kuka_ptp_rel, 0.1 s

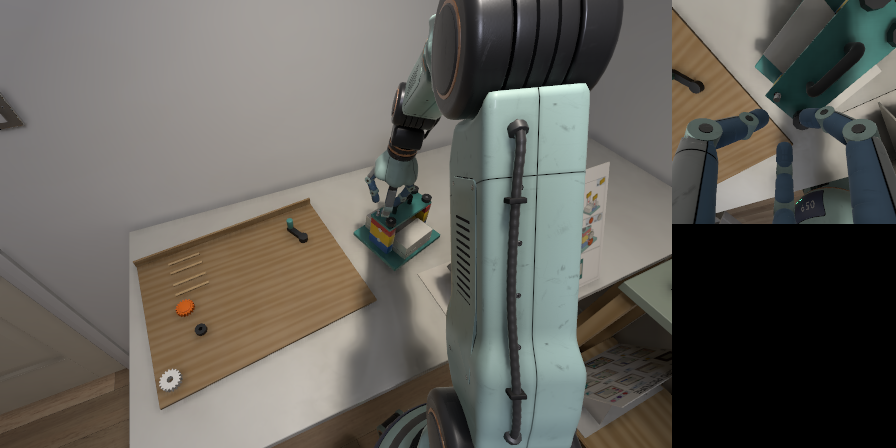R joints 38 23 103 14 47 121, 394 -282 174, 9 6 -99, -97 -20 -10, 35, tips 0 -26 146, 23 13 146, -22 13 146. Torso joints 273. Base. Head -39 48. Camera 34 160 722, 52 -42 -74, -63 -78 0

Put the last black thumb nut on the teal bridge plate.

PTP_REL {A1 -2.20, A2 -0.74, A3 1.84, A4 -0.10, A5 -1.66, A6 -3.57}
GRIP(35.9)
